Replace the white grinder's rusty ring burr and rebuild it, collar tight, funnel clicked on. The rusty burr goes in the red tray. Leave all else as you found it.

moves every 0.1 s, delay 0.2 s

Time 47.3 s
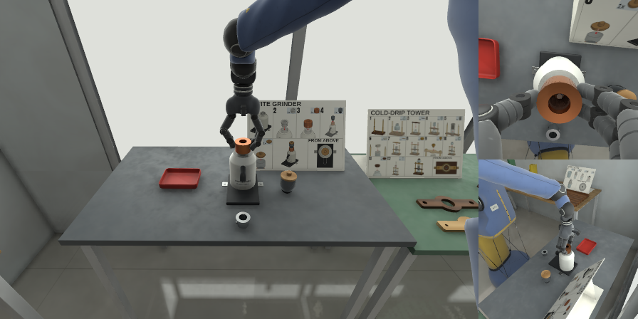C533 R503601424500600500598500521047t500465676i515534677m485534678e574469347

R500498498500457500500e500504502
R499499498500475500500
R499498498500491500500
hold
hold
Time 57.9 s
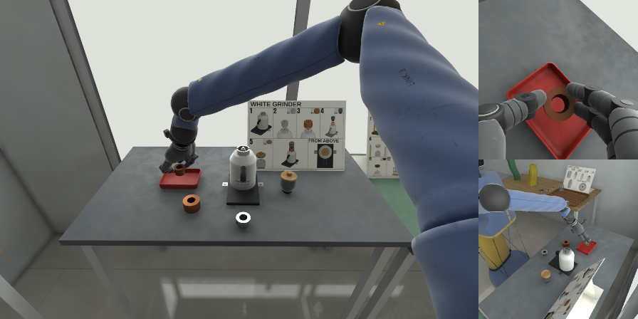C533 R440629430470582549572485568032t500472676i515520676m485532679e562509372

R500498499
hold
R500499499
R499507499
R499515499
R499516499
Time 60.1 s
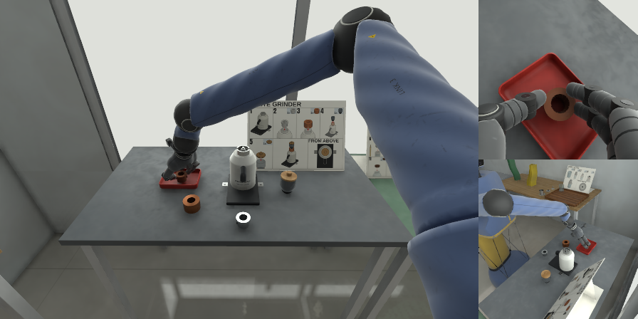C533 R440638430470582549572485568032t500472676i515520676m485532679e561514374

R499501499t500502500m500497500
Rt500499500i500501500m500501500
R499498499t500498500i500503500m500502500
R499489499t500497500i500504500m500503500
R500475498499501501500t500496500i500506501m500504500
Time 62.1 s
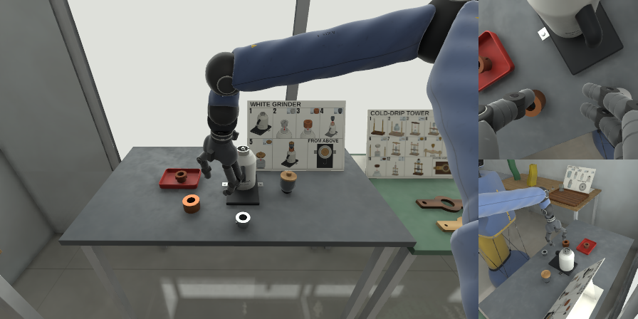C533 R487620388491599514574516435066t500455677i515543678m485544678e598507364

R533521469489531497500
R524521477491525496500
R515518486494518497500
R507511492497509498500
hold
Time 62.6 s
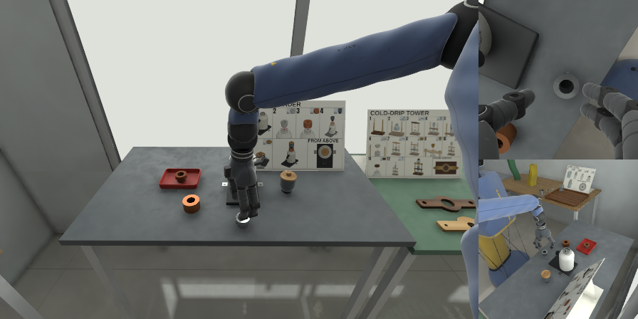C533 R502630375499600501533502406066t500455677i515543678m485544678e606511363

hold
hold
R499507499499501499500
R500515499
R500517499
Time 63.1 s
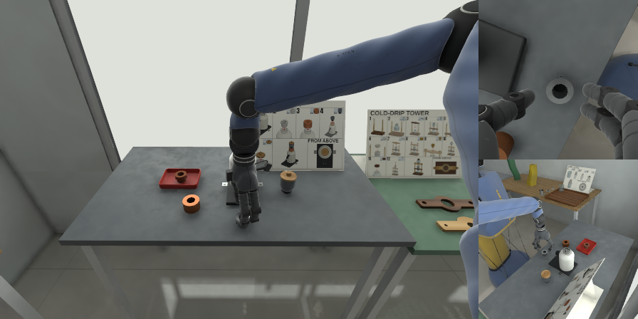C533 R503632375500600500531500405066t500455677i515543678m485544678e605512364

R500514499e500508503
R500508499
R499501499501501500500
hold
R499498499500500500500
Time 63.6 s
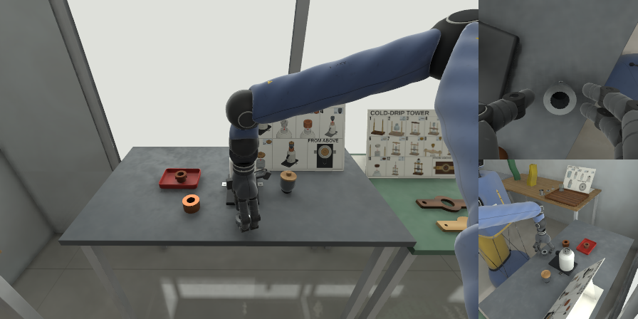C533 R503639375501600500530500405066t500455677i515543678m485544678e604515366

R500499499
hold
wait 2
Rt500508500i500492500m500492500
Rt500512500i500488500m500488500
Rt500512500i500488500m500488500
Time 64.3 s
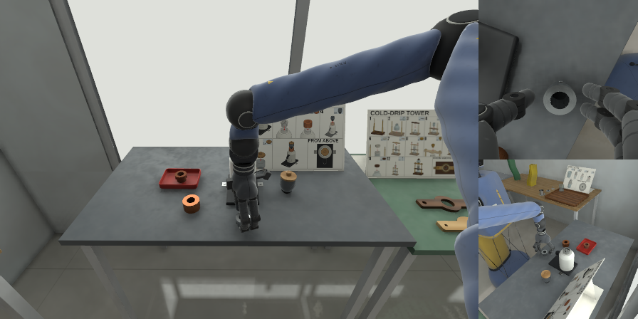C533 R503639375500600500530499405066t500455677i515543678m485544678e604516366

Rt500512500i500488500m500488500
Rt500502500i500499500m500499500
Rt500506498i500496499m500496499
Rt500511496i500493497m500492497
Rt500515495i500489497m500489497
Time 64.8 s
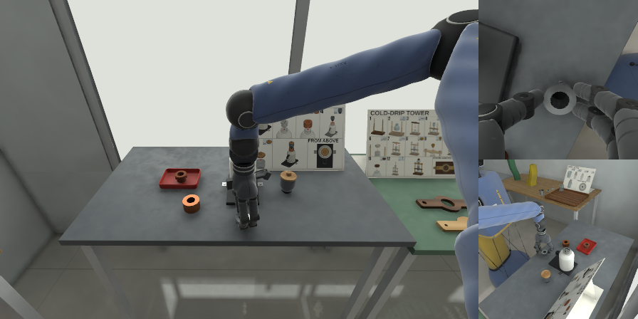C533 R503639375501600500530499405040t500469677i515530678m485531678e604516366

R499493499t500513496m500489497
R499483499t500513496i500490498m500488497
R499471499500501500500
R499460501500503500500e507481490
R499452505500505500500e506476488
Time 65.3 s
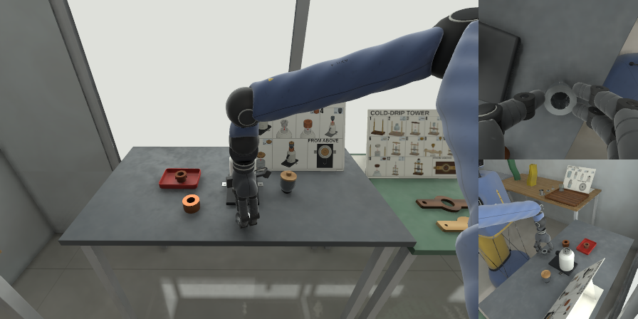C533 R503635374500600500530499405037t500470676i515529677m485531678e605513364

R500448511500506500500e505475487
R500448517500505500500e502478488
R499451523499505499500e497478490
R499455528499506499500e490466486
R499459534500506500500e484454480
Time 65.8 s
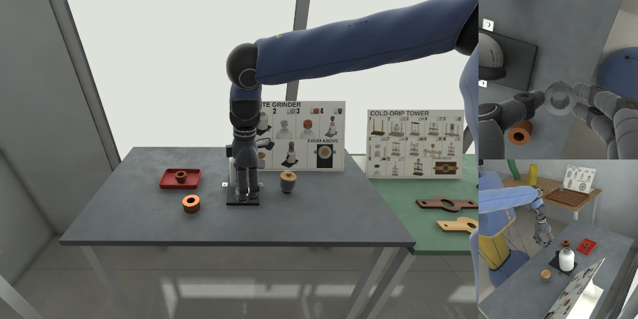C533 R503612380500600500522500402037t500470676i515529677m485531678e607502359

R499463540501505500500e482463485
R500468545501506499500e480480495
R500477549500506500500e474482497
R500484552500506500500e471485500
R499492549501505500500e473497508
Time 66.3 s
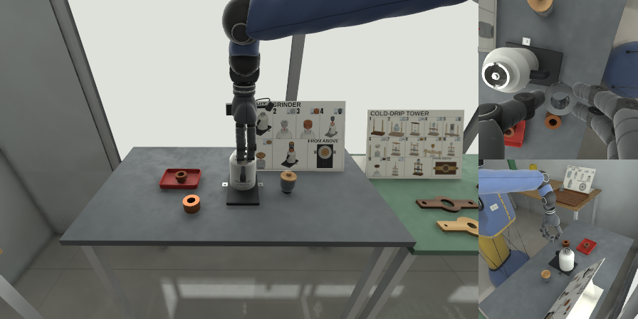C533 R503590402500600498510498401037t500470676i515529677m485530678e596482351

R499504543502505499500e478509514
R500515532502504499500e484514514
R500520515e494515511
R500516502501501500500e500512508
R499507498
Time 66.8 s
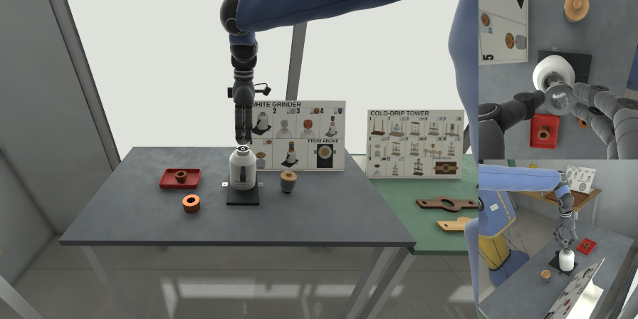C533 R503591424500600498502498400037t500470676i515529678m485530678e586482355

hold
hold
R499499498
hold
R500500499500499500500
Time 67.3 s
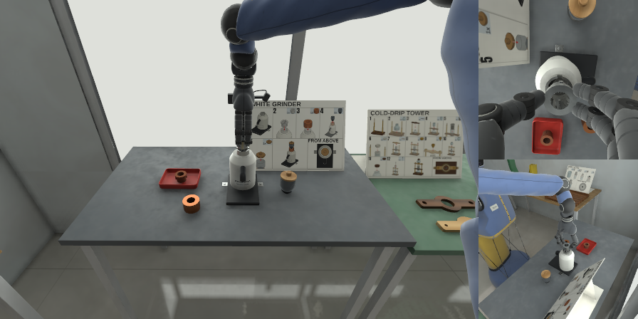C533 R503595425500600498501498400037t500470676i515529678m485530678e586485356

R500501499
R499502499
R499503499
R499503499
R500503499
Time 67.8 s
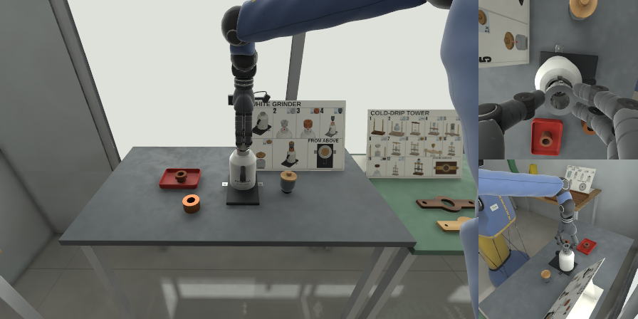C533 R503597425500600498502498400037t500470676i515529678m485530678e586486357

R499504498
R499506498
R499498499
hold
hold
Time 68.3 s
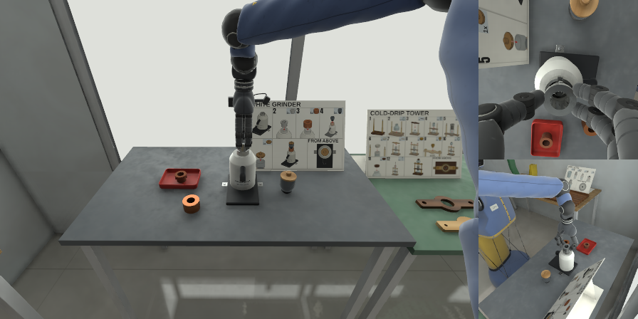C533 R503598425500600499502499400037t500470676i515529677m485530677e587487357

hold
hold
hold
R499499498
hold
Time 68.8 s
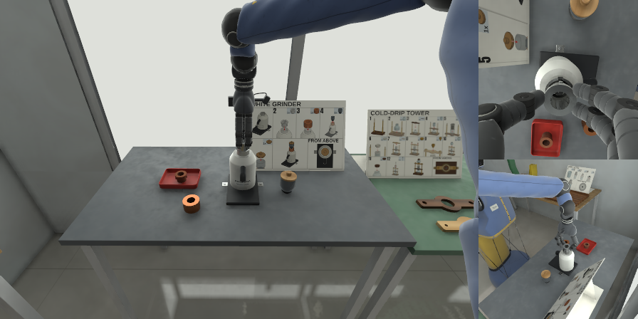C533 R503598425500600498502498400037t500470676i515529677m485530677e587486357

R499500498
hold
hold
hold
R499501499
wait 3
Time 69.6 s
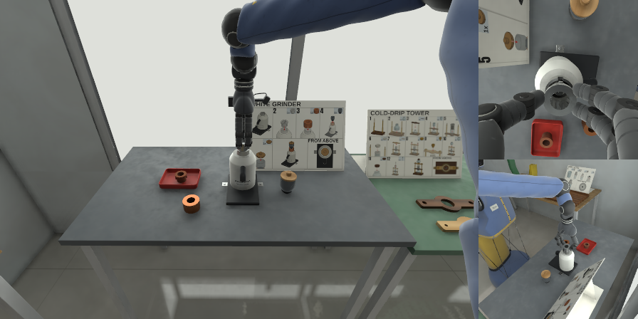C533 R503598425500600499502499400037t500470676i515529677m485530677e587486357

hold
R500500498
R499499498
hold
R498498498
hold
R498498498
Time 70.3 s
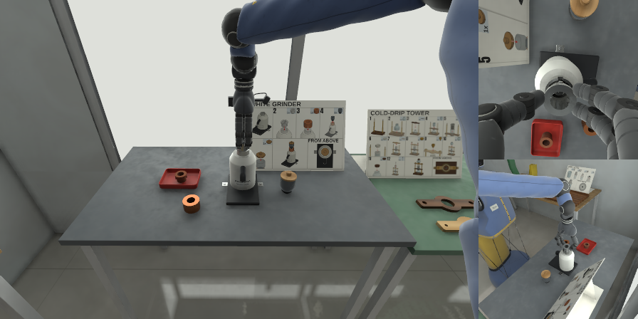C533 R503598425500600498502498400037t500470676i515529677m485530677e587486357

R499497499
R500497500
R500499500
R500500499
R499501499
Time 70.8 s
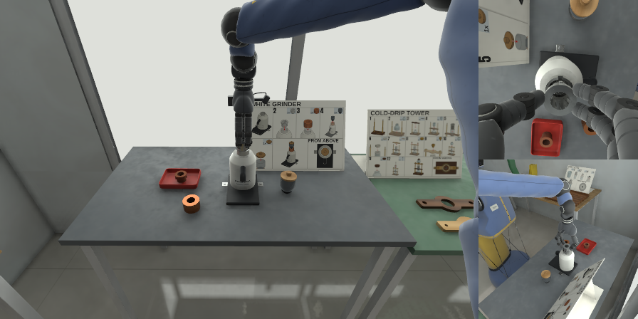C533 R503597425500600498502498400037t500470676i515529677m485530677e586486357

hold
R500500499
R500500499
R500499499
R500498499
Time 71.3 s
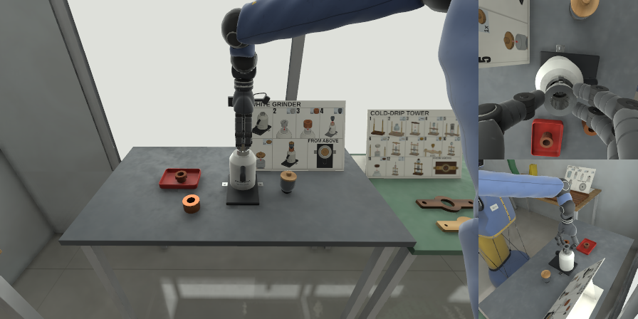C533 R503598426500600499502499400037t500470676i515529678m485530677e587487357

R501498499
R501497497
R500498497
R499499498
R499500499
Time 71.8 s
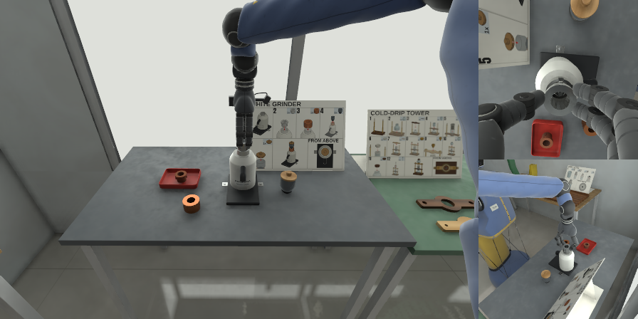C533 R504597425500600498502498400037t500470676i515529678m485530678e587486357

R499500499
R500501498
R500501498
R499501498t500512497i500490497
hold
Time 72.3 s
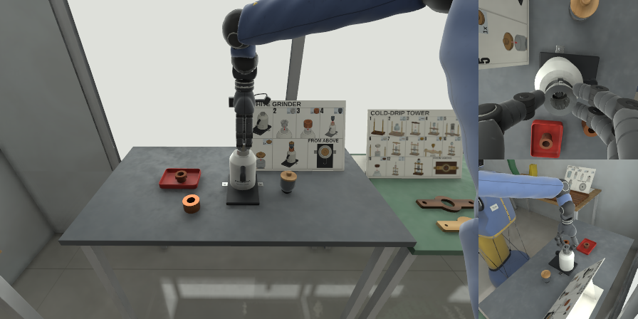C533 R504598425500600498502498400037t500470676i515529678m485530678e587487357

R499500499
R500501499
R500501498
R499501498
R499500499500499499500
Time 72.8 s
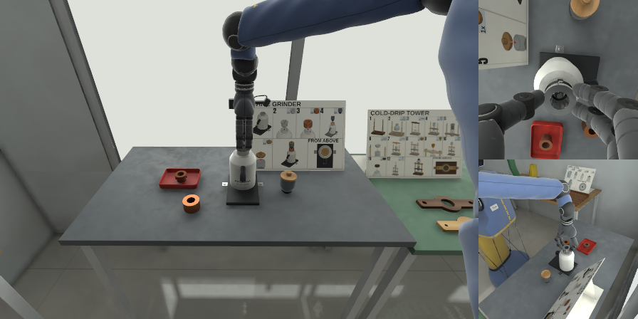C533 R504600425500600498502498400037t500470676i515528677m485530677e587488358

R499500499
R499500498
R500501498
R500501499
R499501499
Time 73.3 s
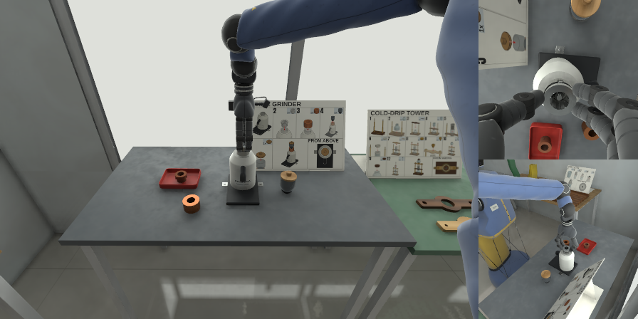C533 R504601425501600498503498400037t500470676i515528677m485530677e587488358

hold
R500501499
R500501499
R500501499
hold
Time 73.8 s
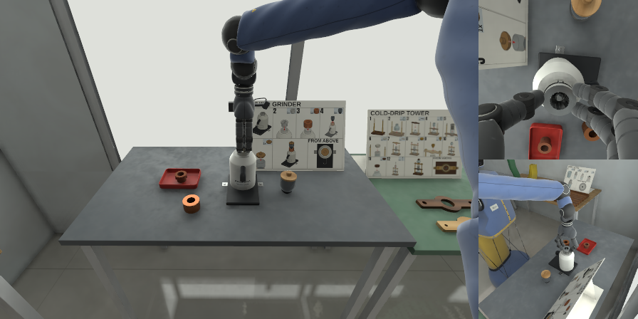C533 R504602425501600498503498400037t500470676i515528677m485530677e587489359

hold
hold
hold
R499498499
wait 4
Rt500507498i500495499m500495499
Rt500501500i500499500m500499500
Rt500498500i500501500m500501500
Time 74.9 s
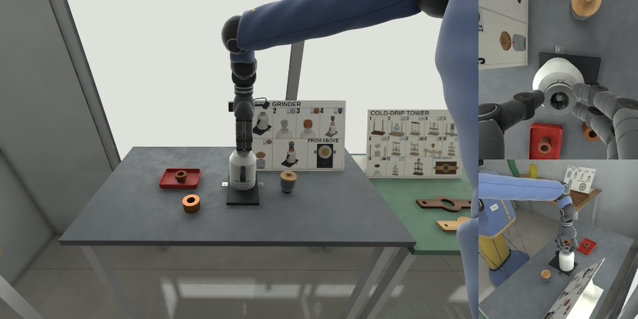C533 R503602425501600498503498400037t500470676i515528677m485530677e587489358

R500497499t500497500i500502500m500502500
R500488499t500496500i500504500m500504500
R497477497500498500500t500492500i500509500m500508500
R485476488500488500500t500484500i500517500m500516500
R472485479501477500500t500485500i500516500
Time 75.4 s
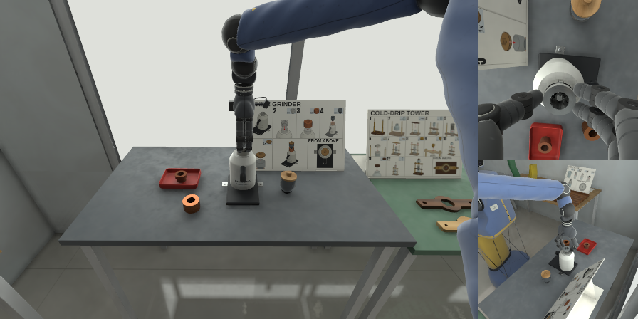C533 R504599425501600498503498400045t500466676i515532678m485534678e587486357

R462500474501470500500t500489500m500510500e479491499
R459512471500467501500e476496503
R459521470500466501500m500502500e476500505
R460524471500466501500
R461526471500466501500
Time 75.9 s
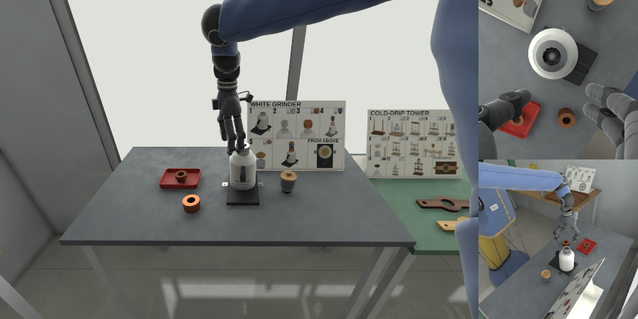C533 R487598413501600499549499413077t500450676i515549678m485549678e576481356

R462528472500466501500
R464531474500467501500
R465534475500467501500e470510508
R470537478501467501500e473513510
R476537481501469501500e482527517
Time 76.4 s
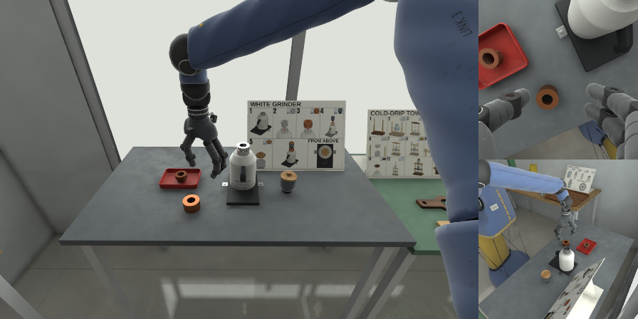C533 R469612400501600499589499454077t500449676i515549678m485549678e563483359

R485532488500476501500e491529517
R492525494500483501500e494520511
R497512497500491501500e497509505
hold
R499498499
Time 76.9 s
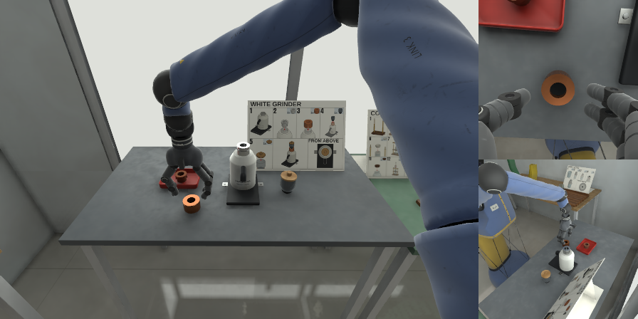C533 R458631392500600500600500504077t500449676i515549678m485549678e552493365

hold
hold
R500499499
R500504499
R500514499
R500521499
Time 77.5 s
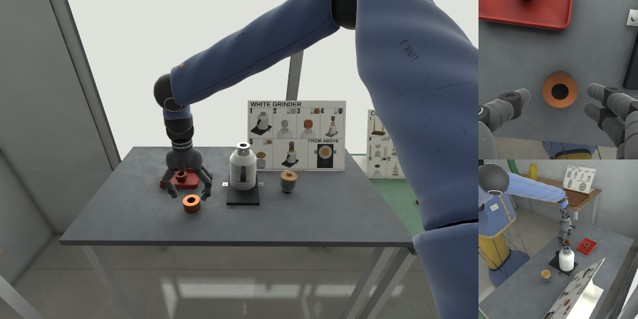C533 R458632392500600500600500505077t500449676i515549678m485549678e553494365

R500522499
R499516500
hold
R500500499
hold
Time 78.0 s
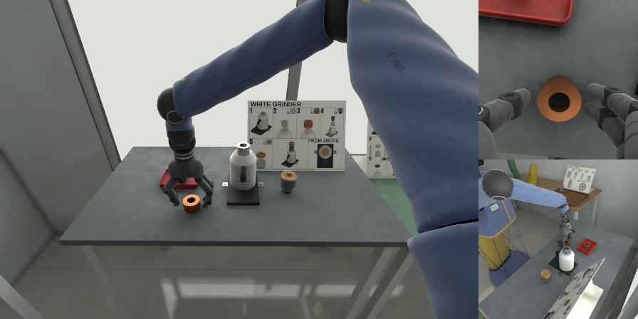C533 R458642392500600499600500505077t500449676i515549678m485549678e551500368

hold
R499498499501500500500t500509500i500491500m500492500
R500498499t500512500i500488500m500488500
R500498499t500512500i500488500m500488500
Rt500512500i500488500m500488500
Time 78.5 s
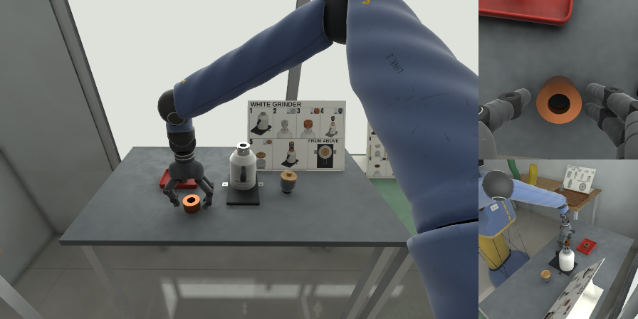C533 R458641392500600500600500505075t500450676i515548678m485548678e551499368

Rt500503500i500498500m500498500
Rt500510498i500494499m500493499
Rt500519494i500487497m500486496
R499498499t500525492i500482495m500481495
R500490499t500523493
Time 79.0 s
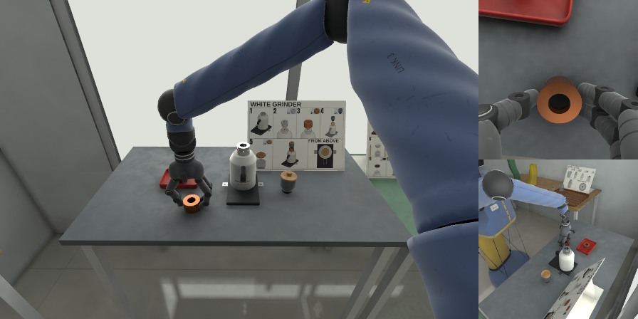C533 R458641393500600500600500505051t500463676i515536678m485537678e552499368

R500480499t500525493i500480495m500479495
R501468500500496500500e504481490
R503460501500492500500
R509453505500489500500
R514452509500487499500
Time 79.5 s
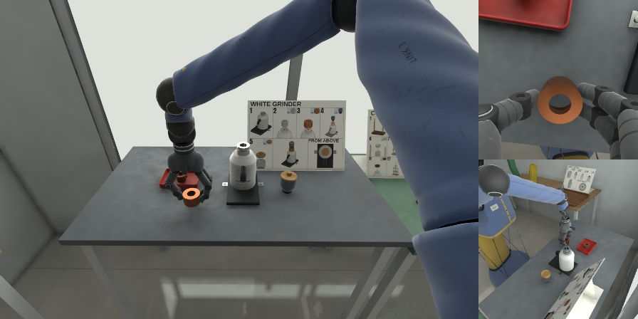C533 R459631393500600501600500509049t500465676i515535677m485536678e553494366

R519454513500487499500e521486491
R523456516500487499500e525490493
R526460518500487499500e522486489
R528461519500487499500e518483487
R529463520500487499500e522494493
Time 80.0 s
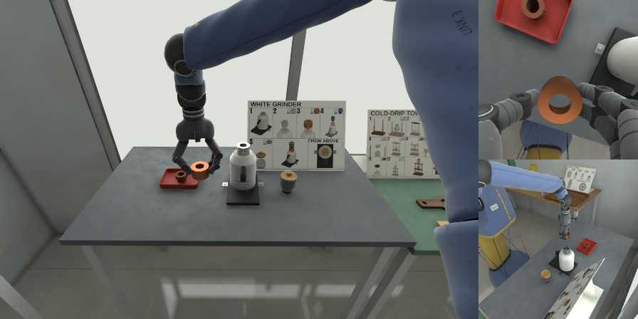C533 R469608400500600501595500532048t500465676i515535677m485536678e564483359

R532465522501488499500e523497494
R534471523500488499500e518493491
R535473524500487499500
R537478525500487499500
R538485526501487499500
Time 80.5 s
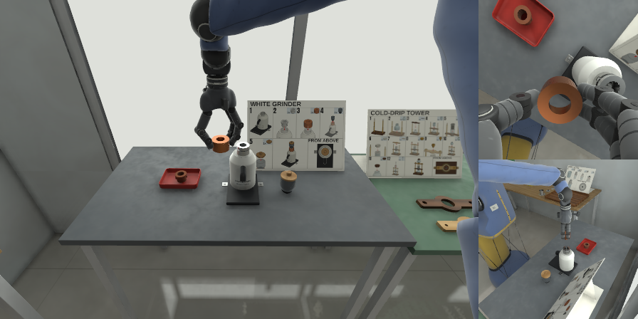C533 R488589414500600501583500556048t500465676i515535677m485536678e578475351

R532502522501488499500
R524515516501490499500e510514509
R512521508500494499500e510523515
R504518503e506520513
R500510499
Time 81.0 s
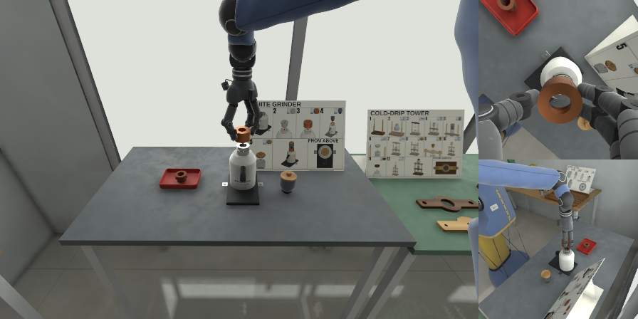C533 R503592424500600501570500571048t500465676i515535677m485536678e585479352

hold
R499498497501500500500
hold
R499499499
hold
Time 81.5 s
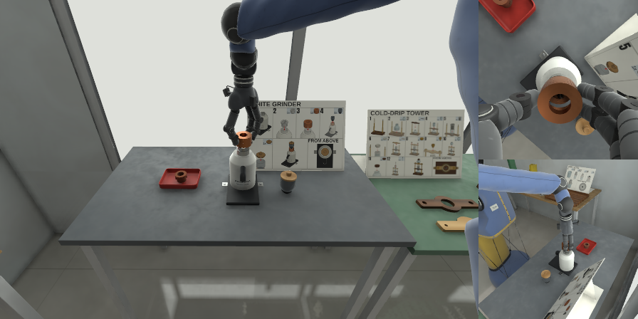C533 R503594424500600501570499571048t500465676i515535677m485536678e586480353

R499498499
hold
hold
R499498498
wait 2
R499498499
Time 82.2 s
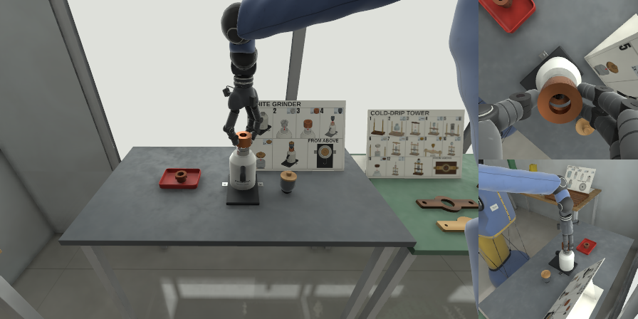C533 R503594424500600501570499571048t500465676i515535677m485536678e586480353

hold
R499500499
R499501498
R499502498
R499503499
R499503499
R499503499
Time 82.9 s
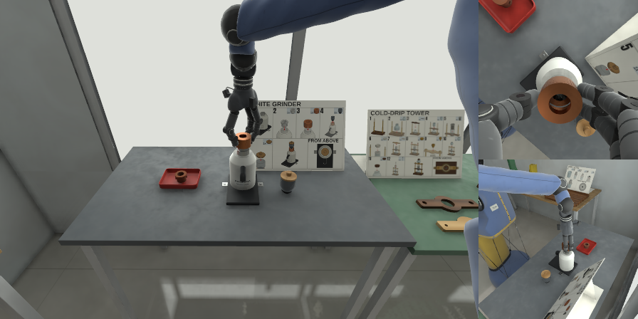C533 R502596424500600501570499571048t500465676i515535677m485536678e586481354

R499503499
R499503498
R500503498
R500503499
R499503499
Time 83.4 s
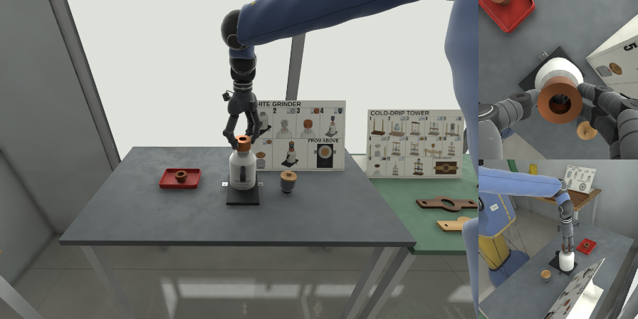C533 R502599424500600501570499571048t500465676i515535677m485536678e586482355

R499503499
R499503498
R499502498
hold
hold
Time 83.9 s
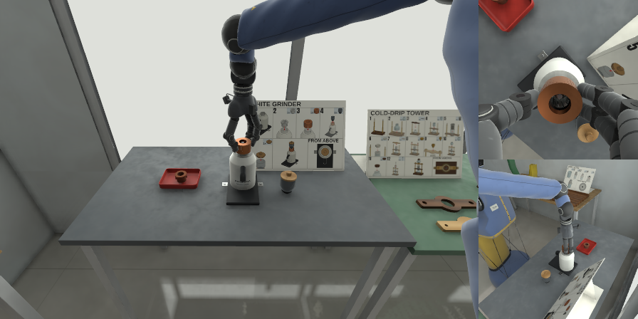C533 R502601424500600501570499571048t500465676i515535678m485536678e586484356

R499499499500509500500t500529490i500476494m500474493
R499499499500521500500t500530489i500475493m500474492
R499499499500534500500m500473492e506519510
R499499499500545500500
R500499499500549501500t500530489i500475493
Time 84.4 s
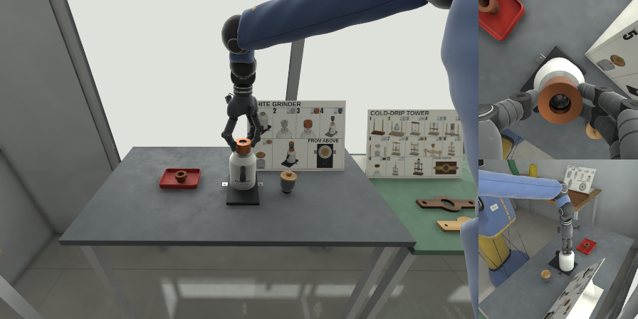C533 R502601424500600501588499548048t500465676i515535678m485536678e588487358

R499499499500550501500
R499499499499550501500e503515508
R499499499499550500500
R499499498500551500500
R499499498500550501500e504514506
